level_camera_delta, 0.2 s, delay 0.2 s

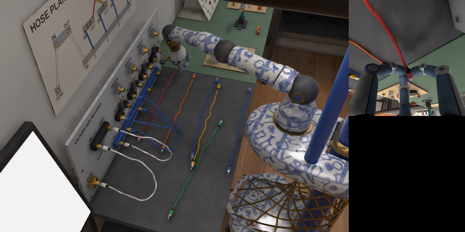R 26 1181 1471, 23 96 18, -7 -17 98, 7, tips 0 -10 129, 9 11 131, -9 -3 129. Base. Camera 2029, -1 72 69, 100 1 0

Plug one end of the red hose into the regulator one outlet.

R540420488500496499493t500511492i482483483m518498487 B500500500
